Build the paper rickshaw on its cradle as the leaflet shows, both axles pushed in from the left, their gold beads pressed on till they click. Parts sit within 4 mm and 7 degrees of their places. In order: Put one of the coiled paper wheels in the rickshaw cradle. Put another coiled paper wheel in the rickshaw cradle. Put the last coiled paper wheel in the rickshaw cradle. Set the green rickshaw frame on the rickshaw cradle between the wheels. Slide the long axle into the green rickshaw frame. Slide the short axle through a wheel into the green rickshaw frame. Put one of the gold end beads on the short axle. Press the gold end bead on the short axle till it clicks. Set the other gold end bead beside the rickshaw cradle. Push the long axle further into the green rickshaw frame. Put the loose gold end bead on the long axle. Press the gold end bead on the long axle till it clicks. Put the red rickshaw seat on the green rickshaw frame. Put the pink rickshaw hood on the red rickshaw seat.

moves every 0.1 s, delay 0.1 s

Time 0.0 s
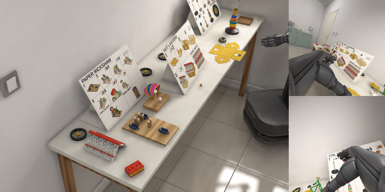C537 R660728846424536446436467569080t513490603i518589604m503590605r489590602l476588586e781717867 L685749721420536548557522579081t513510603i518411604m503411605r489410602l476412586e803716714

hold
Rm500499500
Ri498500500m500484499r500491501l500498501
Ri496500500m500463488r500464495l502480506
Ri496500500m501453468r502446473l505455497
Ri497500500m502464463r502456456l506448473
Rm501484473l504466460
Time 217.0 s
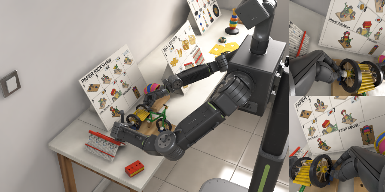C537 R506787604463544418417524551001t513529604i513549606m505537562r492534555l482533550e612744647 L485787568563539567575447460000t508462602i517462604m505463559r491466552l482467547e529736482

Rt500504500i500495500
Rt500504500
Rt500504500
Rt500504500i501498499 Lt502500500
R501499498t500504499i501493498
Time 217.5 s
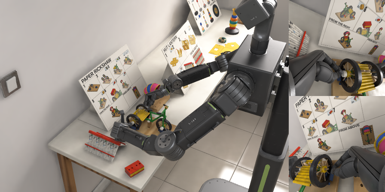C537 R506787604463544418417524551000t513534605i514544606m505537562r492534555l482533550e612744647 L485787568563539567575447460000t508462602i517462604m505463559r491466552l482467547e529736482

R500499497t501507497i502490496m500500497r500500498l500500498
R499499496t500504498i501493498 Lt502499500r500500499
R499499496r500500498l500500498 L502499501
R499499496m500500498r500500498l500500498 L503500503i501498501m500500499
R499499495m500500498r500500498l500501498 L504500505
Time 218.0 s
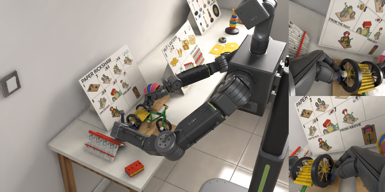C537 R505787602463544418417524551000t512533604i514542605m505537559r492534553l482533548e612745646 L485787569563539567575447460000t508462602i518462604m505463558r491466552l482467547e529736482

R498500494 L505500506
R498500494t501504499i501496499 L506500507t501500500i500498501
R498500494t501506498i501494498 L508500508m500500501e498499503
Rt503506498i501493497r500501499 L509501508
R500499496t503508498i501491497m500500499l500500499 Lt502497500i501501499
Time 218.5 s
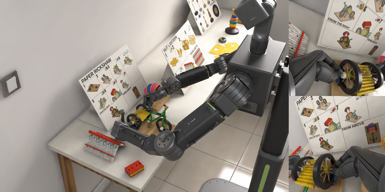C537 R504788600463545418417524551000t510535604i515540605m505537558r492534551l482534546e611746644 L485787570563539567575447461000t508461602i518461605m505463558r491466552l482467547e529736482

R501498498t504509497i501490496m500500498r500501498 L509501506t503493499i501504498
Rt505510497i502489495l500501498 Lt503490498i500507497m500500498r500499498l500499499
R503498501t506512496i503487494m500500498r500500498 L508500505t504490498l500500498
R506497504m500500498r500501498l500501498 L506498500t503490497i498505497m500500497r500500498l500500498
R508497508t506509498i502491496 L504498497t504491498i498504498r500499498l500500498
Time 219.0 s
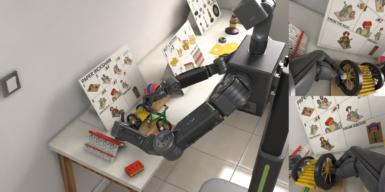C537 R503788600463545418417524551000t508536603i514540604m505537555r492535549l482535544e610746643 L485788570563539567575447461000t509457602i519465603m505463557r492465550l482466546e529735482

R508497509t505505499i501494498m500501499 L503498495i498507497m500500498r500499498
R506497508t505506499i501494498m500501500l501500500 L501500494t505495499i500504498m500500498l500499499
R504498505t505507498r500499500 L499500493
R503499503t504502500i499499500m500500502r500499502l501499502 L497500491t504505501i499494502m500501501r500501502l501500502
Rt504501500i499501500m500499504r500498504l500499503 L495499490t505502500i500497501m500502502r500501504l501501503
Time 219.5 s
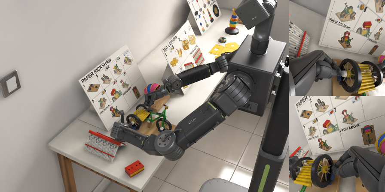C537 R506787603463544418417524551000t508536604i515540605m505538554r492536548l482535543e612745646 L485787568563539567575447460000t507458603i516464603m505462556r492464548l482466544e529735482

Rm500499505r500499505l500498504 L495499491t504502500m500501503r500501504l501501503
Ri500501500m500499505r500499504l500499504 L497499494t504501500
Rt504502500m500500504r500500503 Lt504500500i500499501m500500501
Rl500500502 Lm500500499r500500499
Ri500502501r500500502 Li501499501l500500499
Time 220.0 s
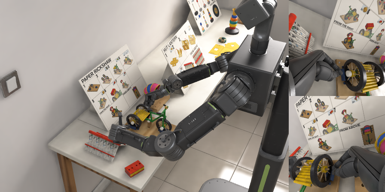C537 R506787603463544418417524551000t509534605i515540605m505536561r492534554l482533549e612745646 L483787565563539567575447460000t507459602i516463603m505463559r492466552l482467547e529735481

Rm500500501l500500501 Lt503504501i500495502
Lt503505501i500494502m500500501r500500501l500500501
Rt503504499i500499499 Lm500500503r500500503l500500502
Rt503499499i500502500 Lt503502501i501497501l500500503
R501499499t503491500i499511501 Lt503501501
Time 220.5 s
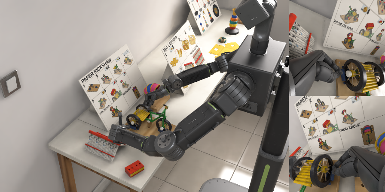C537 R506787603463544418417524551000t509535605i515542605m505536562r492534556l482533550e612745646 L483787565563539567575447460000t508461602i516462604m505463560r492466553l482467548e529735481

Rt503485500i498517501 Li501497501
Ri498518501
Ri499512499 Lt502502501i500496501
Ri499505499
hold
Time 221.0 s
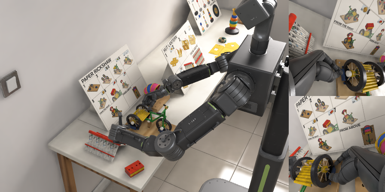C537 R506787603463544418417524551015t512520605i513559606m505536562r492534556l482533550e612745646 L483787565563539567575447460000t508461602i517463604m505463561r492466554l482467549e529735481

R500499499
R500499498
R499499496
R498500495
R498500494 Li501495502
R498499494
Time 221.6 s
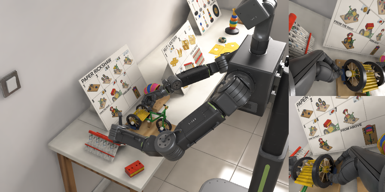C537 R505787602463544418417524551016t512519605i513559606m505536562r492534556l482533550e612746645 L483787565563539567575447460000t508461602i517463604m505463561r492466554l482467549e529735481

R498499494
hold
Lt502500500i501499500
Lm500500499r500500499l500500499
Lt502499500i501501500m500500498r500500498l500500498
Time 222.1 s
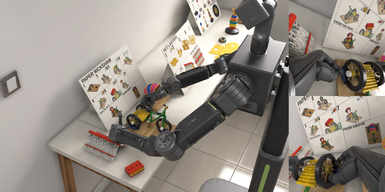C537 R504787600463544418417524551016t512519605i513559606m505536562r492534556l482533550e611746644 L483787565563539567575447460000t508460602i518461604m505463561r492466554l482467549e529735481

hold
Rt500503500i500497500 Lm500500498r500500498l500500498
Rt500506500i500494500 Li499500500m500500498
Ri500494500 Lt502501500i499499500m500500499
Rt500505500i500494500 Lt502501501i499498501m500500501l501500500
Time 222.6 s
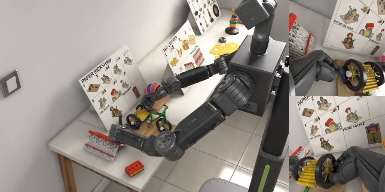C537 R504787600463544418417524551011t512523605i513556606m505536562r492534556l482533550e611746644 L483787565563539567575447460000t508460602i518461604m505463558r492466552l482467547e529735481

Rt500504500i500494500 Lt502500500i500499500r500500501l501500501
Rt500504500i501494500 Lt502499500i500501500m500501500r499500500l501500500
Rt500505500i501493500 Lm500500499r500500499
Rt500505500i501493500 Li500501500
Rt500505500i501494499 Lt502501500i499500500
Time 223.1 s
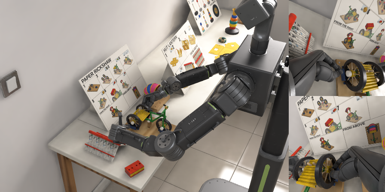C537 R504787600463544418417524551000t512529605i513547606m505536562r492534556l482533550e611746644 L483787565563539567575447460000t508460602i518461604m505463558r492466552l482467547e529735481

Rt500505500 Lt501502501i499498501m500500501r500500501
Rt501505498i501495498 Ll500500501
Rt501509497i501491497m500500498r500500498l500500499 Li500499500m500500502r500500502
Rt501513495i502487495m500500497l501500498 Li500498501l500500501
Rt501512496i501491496r500500497 Lt502502501i500497501m500500502r500500502l500500501
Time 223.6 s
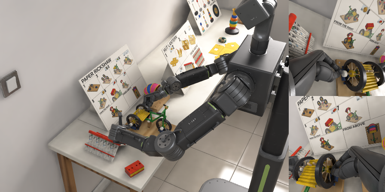C537 R504787600463544418417524551000t512532604i515540604m505537561r492534554l482533549e611746644 L483787565563539567575447460000t508461603i517461604m505463560r492466553l482467548e529735481

Rm500500497l501500498 Ll500500502
R502499501t502513496i502491496m500500497r500500498l500500498
Ri502489496r500500498l500500498 Lt502501500i500499500m500500501
R503499502m500500497r500500498l500500498
R503499502t501504499i499496498r500500498l500500498 Li500498501
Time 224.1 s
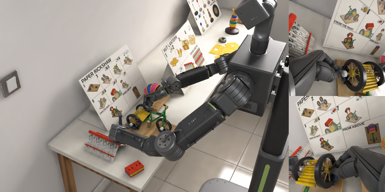C537 R504787600463544418417524551000t512534604i517541605m505537557r492534551l482533546e611746644 L483787565563539567575447460000t508462603i517461604m505463561r492466554l482467549e529735481

Rt501501499i498501500m500501499r499501498l500501499
Rt501502499m500500502r499501501l500501501 Li501497501
R501499500t501505498i500496498 Lt502500500i501499500m500500499l500500499
Rl500500501
Lr500500499
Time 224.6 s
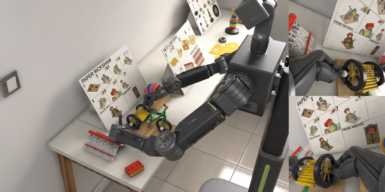C537 R505787601463544418417524551000t511534604i515542605m505537557r491535551l482534546e611746644 L483787565563539567575447460000t508462602i517462604m505463561r492466554l482467549e529735481

Ri501496499 Lt502499500
hold
Lm500500499
Rr500500499 Li500497501
hold
Rt501504499
Ri500497499
Lm500500501
hold
R500499499
R499499497
hold
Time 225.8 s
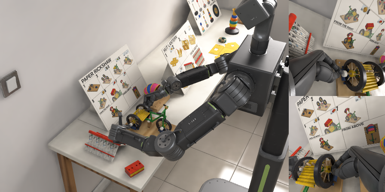C537 R504787601463544418417524551000t511534604i515542605m505537557r491535551l482534546e611746644 L483787565563539567575447460000t508461602i517462604m505463561r492466553l482467549e529735481

Lt502500501
R501499499
hold
Lt502501500i500496501r500500501
Lt502502500m500500501l500500501
hold
Rt501503499i500497499 Lt502500500i500498501
Rt501497499i500503500m500500501r500500502l500500501 Lt502499500i500498501
Rt501490500i499512501m500500504r500499503l501499502 Lm500500499l501500499
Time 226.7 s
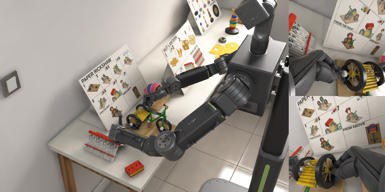C537 R504787600463544418417524551000t511534604i515542605m505537557r491535551l482534546e611746644 L483787565563539567575447460000t508462602i517461604m505463562r492466554l482467549e529735481

Rt501486500i498518501m500500505r500498503l500499503 Lt502498500i501500500r500500499
Ri498514500r500499503 Lm500500498r500500498l500500498
Li500501500m500500498
Rt500498500l500500501 Lt502499500m500500498r500500498
Lm500500498l500499499
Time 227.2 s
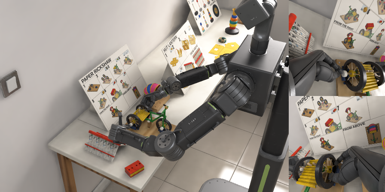C537 R504787600463544418417524551015t512520604i513558606m505537562r491533555l482533549e611746644 L483787565563539567575447460000t508460602i518461605m505463560r492466553l482467548e529735481

R502499501 L502499501t502502501i499498501m500500499l501500500
R503499502 L504499505m500500501r500500501l501500501
R504499504 L506499508m500500502r500500502
R505499506 L506499509t503498499i501502499r500500501
R505499507 L506499507m500500499r500500499l500500499
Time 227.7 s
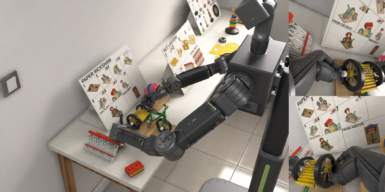C537 R505787601463544418417524551015t512520604i513559606m505537562r491533555l482533550e611746645 L484787567563539566575447460000t508461602i517460605m505463560r492466553l482467548e529735481

R506500507t500501501 L504499505
R505500506 L503499503t502499500m500500498
R504499504 Lr500499499
Ll500500499
hold
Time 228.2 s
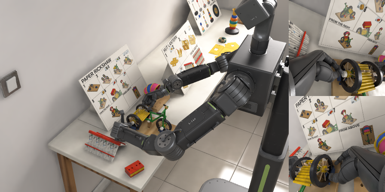C537 R506787604463544418417524551015t512521605i513559606m505537562r491533555l482533550e613745646 L485787568563539567575447460000t508460602i518461604m505463558r492465552l482467547e529735482

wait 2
Rt500503500i499499500
Rt500506500i499496500
Ri500496500
Rt500506500i500495500
Rt500506500i500495500
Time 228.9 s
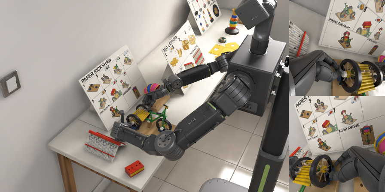C537 R506787604463544418417524551009t512525605i512556606m505537562r491533555l482533550e613745646 L485787568563539567575447460000t508460602i518461604m505463558r492465551l482467546e529735482

Rt500506500i500495500
Rt500506500i501495500
Rt500506500i501495500
Rt500505499i501495500
Ri500495500 Li499501500
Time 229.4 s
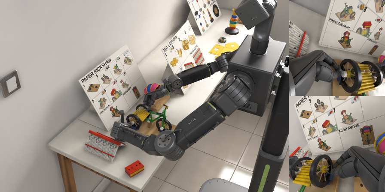C537 R506787604463544418417524551000t512533605i513549606m505537562r491533555l482533550e613745646 L485787568563539567575447460000t508460602i518461604m505463558r492465551l482467546e529735482

Ri500495499 Lt502499500
R501500499t501506499i501494498m500500499l501500500
R500500498t501511497i502490496m500500497r500501498l501500498 Li500501500
R499499497t501506498i501496498r500500497 Lt502501501i500499501r500501500l500500501
R499499496m500500497 L502500501i500498501m500500502r500501501
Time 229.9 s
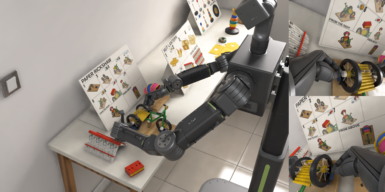C537 R506787604463544418417524551000t513537605i514545606m505537561r491533555l482533549e613745646 L485787568563539567575447460000t508461602i517461604m505463558r492465551l482467546e529735482

R499499495m500500497r500500498l500500498 L503500502i499499500r500501502l500500502
R499500495i500496499 L504500504t502498499i500502499m500500501r500500501l500500501
R498500494r500501499l500501499 L505500506m500500499l501500500
R497501493r500501499 L507500509r499499499l500500499
R497500492i501495498 L508500510i500501500
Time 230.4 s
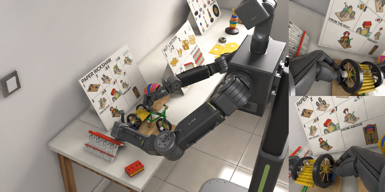C537 R505787602463545418417524551000t512537604i514546606m505537557r492534552l482533546e611746645 L485787569563539567575447460000t508460602i517461604m505463559r492466553l482467548e529736482

R498499492t503508497i502490496r500501499l500500499 L510501510m500500499r500500499
R499498495t503506498i502493497m500500498r500501498l500500498 L511500510r500500499l500499499
Rt502503499i501497499 L509500508t502499500i500499500
R501498499m500500499r500500499 Lt503499500i500499500m500500501r500500501l501500500
Rl500500501 Li499500500l501501501
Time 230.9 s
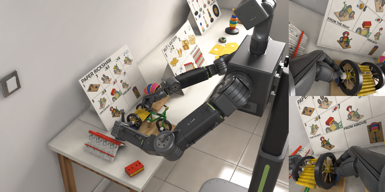C537 R503788599463545418417524551000t510538604i515546605m505537556r492535549l482534545e610747643 L485787570563539567575447461000t508461602i517463604m505463558r492465551l482466546e529736483

R504497504m500500501r500500501 L507500503t504498500m500500502
R507497509r500500501 L505499497l500500501
R509497511m500500501 L503499495
R508497510t502503499e502493509 L501499494t505499501i499500500r500500501l500500501
R505498506 L499499493t506487497i501512494m500500497r500500498l500499498
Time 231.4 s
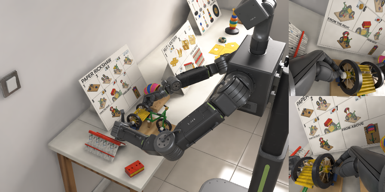C537 R505787602463544418417524551000t511538604i514546605m505537556r492535550l482534546e612746644 L486787570563539567575447460000t508460602i516460605m505463560r492465552l482467548e529736482

R503499504 L497499492t506490499i500510496
R502499502 L495499490t505501502i499497501
L495500490t507499499i500500501m500501500r500500501l500500501
L497500492t506502500i499497501m500501502r500500502l501501502
L499499496m500501503r500501503l501501503
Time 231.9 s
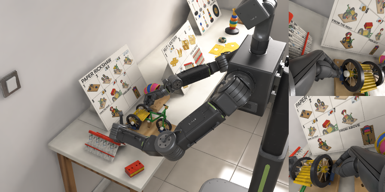C537 R506787604463544418417524551000t512537604i514546605m505537557r492535550l482534546e612745646 L484787566563539567575447460000t506461604i515461604m505462558r492465551l482466546e529735481

Lt506499500i501501500
Lt505498500i501501500m500500501r500500501
Rt501503499 Lt505501501i501497501
Lt504503501i500496502m500500501r500500501
Ll500500501
Rt501501499i500498499m500500501r500500501l501500501
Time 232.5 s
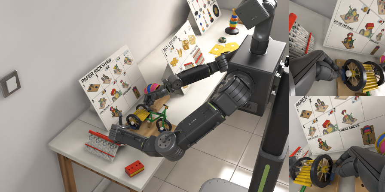C537 R506787603463544418417524551000t512537604i514546605m505537557r492535550l482534546e612745646 L483787565563539567575447460000t507462603i516460605m505463561r492466554l482467549e529735481

R501499499t501492500i499505500m500500503r500499502 Lt504497499i500501500m500500499r500500499l500500499
Rt501484501i499513501m500500505r500499504l500500501 Li501502500m500500498r500500498l500500498
Rt501482501i499515501r500499504l500500501 Lt504498499m500500497
Rt500487500i499511500m500500502l500500501 Lr500500498l500500498
Rm500500501l500500501 Lm500500498r500499498
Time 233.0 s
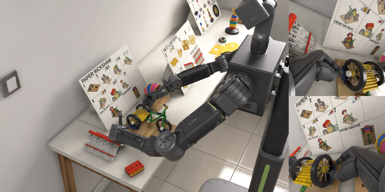C537 R506787603463544418417524551013t513522605i513559606m505537562r492534554l482534547e612745646 L483787565563539567575447460000t508461602i517461604m505463559r492466553l482467548e529735481

R501500499t500498500i499501500l500500501 Ll500499499
Rl500500501 Lt503499500
R500499498i500499500l500500501
R499499497t500501500l501499502 Li500499500
R499499495
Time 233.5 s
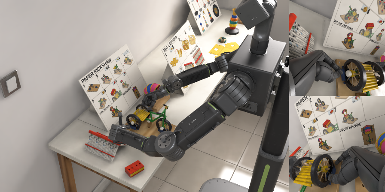C537 R506787603463544418417524551018t513518605i513561606m505537562r492534555l482534549e612745646 L483787565563539567575447460000t508461602i517462604m505463558r492465551l482466546e529735481

R498499494l500500501
R498499494
R498499495
R499499496
Lt502500500
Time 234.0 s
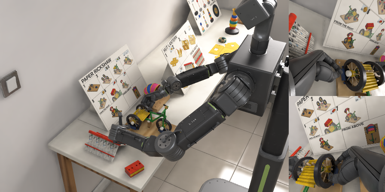C537 R504787601463544418417524551017t513519604i513561606m505537562r492534555l482533550e611746644 L483787565563539567575447460000t508461602i517461604m505463558r492465551l482466546e529735481

Li500500501
Li501500501
hold
Lt502500500i500499500
Li500499500
Rt500505500i500494500
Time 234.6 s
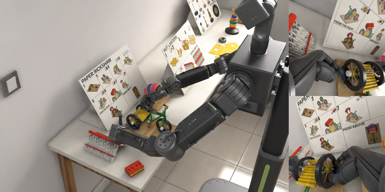C537 R504787600463544418417524551017t513519604i513561606m505537562r492534555l482533550e611746644 L483787565563539567575447460000t508461602i517461604m505463558r492465551l482466546e529735481

Lt502499500
Ri500494500
Rt500504500i500494500
Rt500504500i500494500
Ri501494500
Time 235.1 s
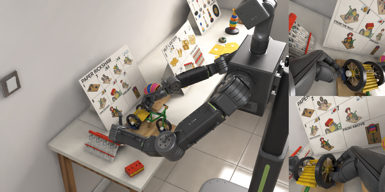C537 R504787600463544418417524551007t513525604i513553606m505537562r492534555l482533550e611746644 L483787565563539567575447460000t508461602i518461604m505463558r492465551l482466546e529735481

Rt500504500i501494500
Rt500504500i501494500
Rt500504500i501494499
Rt499505500i500496499
Rt500502500
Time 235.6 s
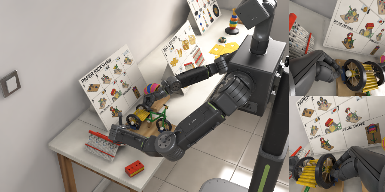C537 R504787600463544418417524551000t513530605i514544606m505537562r492534555l482533550e611746644 L483787565563539567575447460000t508461602i518460604m505463558r492465551l482466546e529735481

Rt500505498i501494498
Rt501508497i502489496m500500497r500500498l501500498
R502499501t501511496i502487495
R502499502r500500497
R503499502m500500497l500500498
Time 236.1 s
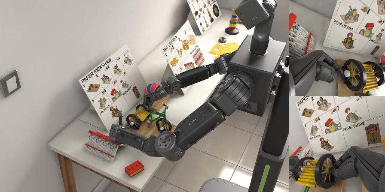C537 R504787601463544418417524551000t512533604i516540605m505537559r492534553l482533548e611746644 L483787565563539567575447460000t508461602i518460604m505463558r492465551l482466546e529735481

Rt502512496r500500498
R502499501t501508498i499494498m500500497r500500498l500500498
Rt501504499i499499499m500500497r500500498l500500498
Rt501503499i499500499m500500499r500501498l500501499 Lt503500500
Rm500500501r500501500
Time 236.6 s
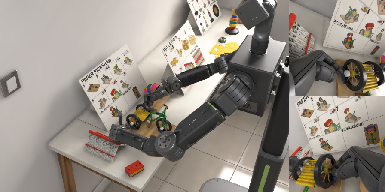C537 R505787601463544418417524551000t511532604i515540604m505537555r492534550l482534545e611746644 L483787565563539567575447460000t508461602i518460604m505463558r492465551l482466546e529735481

Rm500500503r500501501l500500501
Rr500500502l500499502
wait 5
Ri501500500 Lt502500500
hold
hold
R500500498
R499499496
hold
hold
